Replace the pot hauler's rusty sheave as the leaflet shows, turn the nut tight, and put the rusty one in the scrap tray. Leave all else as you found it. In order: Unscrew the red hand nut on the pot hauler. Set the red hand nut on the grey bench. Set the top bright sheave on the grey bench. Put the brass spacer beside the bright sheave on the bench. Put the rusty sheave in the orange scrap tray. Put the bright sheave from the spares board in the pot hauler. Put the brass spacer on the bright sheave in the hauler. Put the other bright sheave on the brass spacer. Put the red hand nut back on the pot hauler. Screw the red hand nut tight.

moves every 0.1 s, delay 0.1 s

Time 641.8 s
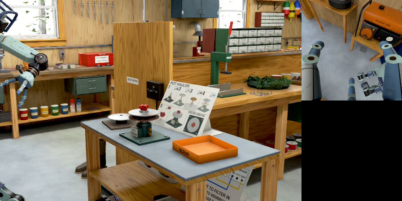C512 R323588706457560432434530569142t500418647i571541647m429541647e271520766

hold
R500498500
R500492500e500492500
R500484500e500484500
R501478500e500479500
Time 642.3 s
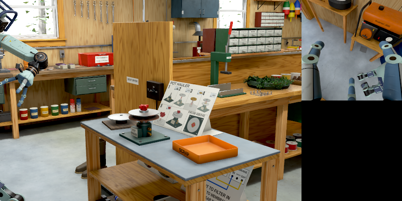C512 R323585706457560432434530569142t500418647i571541647m429541647e271519766

R501473500e499478500
R501473500e499477500
R501477500e500477500
R501481500e501478500
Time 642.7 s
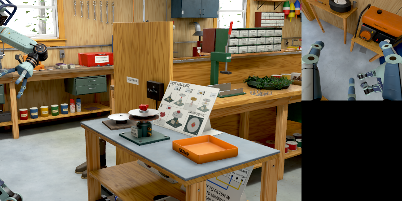C512 R324574706458560432434530568142t500418647i571541647m429541647e270510766

R500479500500500499500e500477500
R500478500e500476500
R500481500e502476499
R501482500e503476499
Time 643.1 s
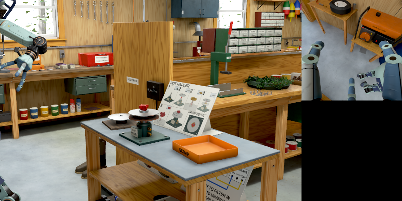C512 R324565706458560432434531568142t500418647i571541647m429541647e270500766

R500485500e504476499
R499492500500500501500e504481499
R499498500
hold
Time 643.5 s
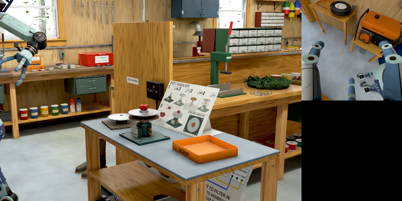C512 R324560706458560432434531568142t500418647i571541647m429541647e271490766

hold
hold
hold
hold
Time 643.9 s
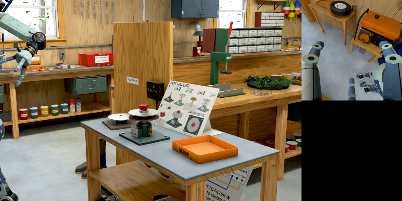C512 R323560706458560432434530568142t500418647i571541647m429541647e272490766

B502498501
B504496503
B506493505
B508491507
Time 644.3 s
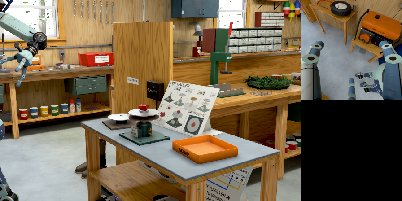C512 R324560706458560432433530568142t500418647i571541647m429541647e272490765

B511488509
B513486510
B515484512
B517481514
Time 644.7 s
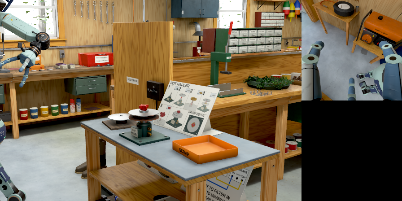C512 R331560702460560431431530566142t500418647i571541647m429541647e276490760

B519479515
B521478516
B523476518
B524473520
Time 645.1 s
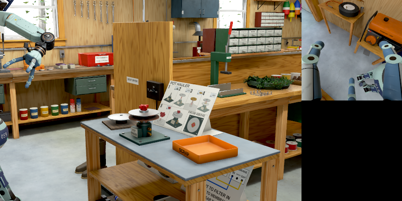C512 R341560695463560429428530563142t500418647i571541647m429541647e284490752

B525472521
B528470522
B529469523
B531467524
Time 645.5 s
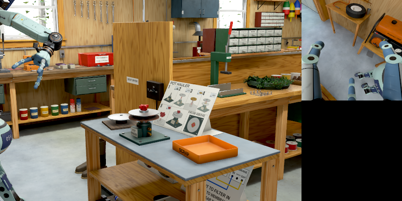C512 R356560687468560427424530558142t500418647i571541647m429541647e295490740

B532466525
B533465526
B534463528
B535463528
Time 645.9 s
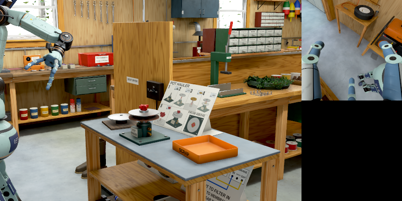C512 R374560679474560424420530552142t500418647i571541647m429541647e309490727

B536462528
B536462528
B536461529
B537460530
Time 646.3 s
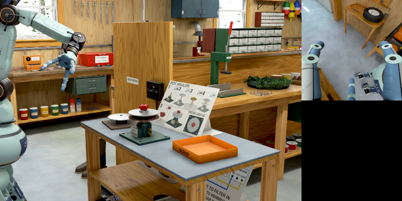C512 R396560672480560423416530545142t500418647i571541647m429541647e326490715

B538460530
B537462528
B536462528
B536461529
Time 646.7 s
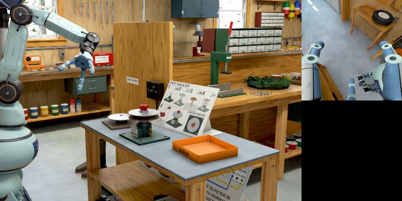C512 R418560666487560421412530537142t500418647i571541647m429541647e345490703

B536461529
B536462528
B536463528
R500500501 B534464527
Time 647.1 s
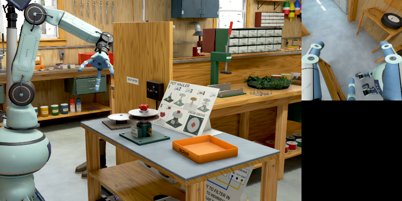C512 R440560663494560420409530530142t500418647i571541647m429541647e364490692

B533465526
B531466525
B530468524
B529469523
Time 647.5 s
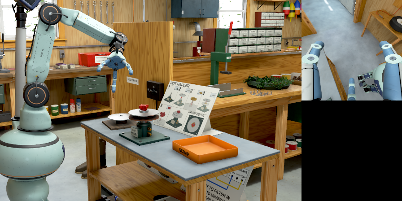C512 R461560661500560420407530522142t500418647i571541647m429541647e383490685

B528470522
B526472521
B524474519
B522476518
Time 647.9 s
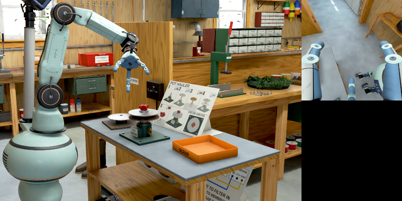C512 R478560661506560420406530516142t500418647i571541647m429541647e399490679

B520478517
B519479515
B517482513
B515484512
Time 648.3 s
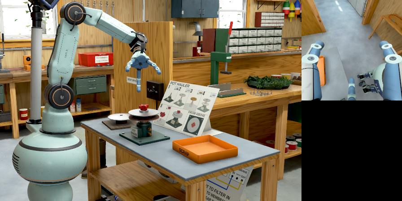C512 R491560662509560421405530512142t500418647i571541647m429541647e411490676

B512486510
B510489508
B508491506
B506494505
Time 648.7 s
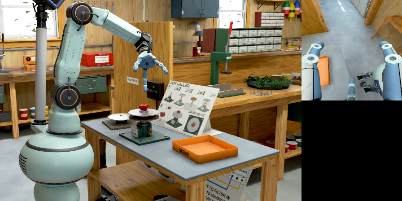C512 R498560662512560421405530509142t500418647i571541647m429541647e419490674

B503496503
hold
hold
hold
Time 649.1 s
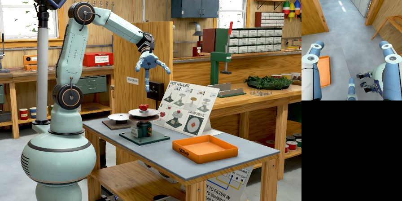C512 R500560663512560421405530508142t500418647i571541647m429541647e422490674

hold
hold
hold
hold
R502503509505503495500
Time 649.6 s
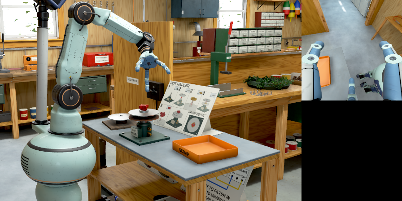C512 R500560663512560421405530508142t500418647i571541647m429541647e421490674

R505506520511507489500
R508508530515510484500
R508509536518513482500
R507510540521515482500
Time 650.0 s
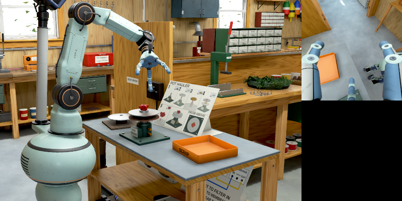C512 R502563671515569429412542522142t500418647i571541647m429541647e422490674

R507511541522516483500t500505500i495497500m505497500
R506510541521518485500t500512500i490494500m510494500
R504510542521520487500t500511500i490494500m510494500
R502511543521521489500t500509499i491495499m509495499
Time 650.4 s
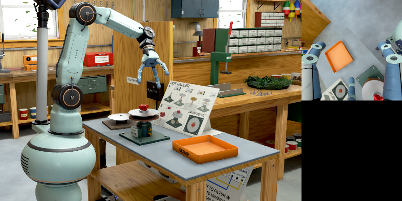C512 R504568689519583448433549555135t500424647i565538647m435538647e423490676

R501511543521522491500t500506500i491495500m509495500
R500512542520524493500t500505500i490495500m510495500
R498515542519526495500t500506500i490494500m510494500
R496518541518526497500t500507500i490494500m510494500
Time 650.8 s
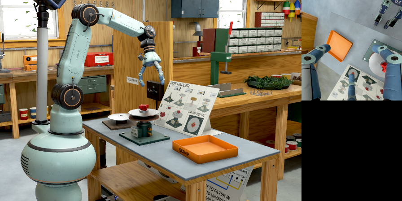C512 R505573708517593469464535586110t500434647i553531647m447531647e426491679

R495520539517526499500t500508500i490494500m510494500
R493525536515528501500t500508500i490494500m510494500
R492528534514529503500t500508500i496498500m504498500
R492531532512528504500t500509500i496498500m504498500
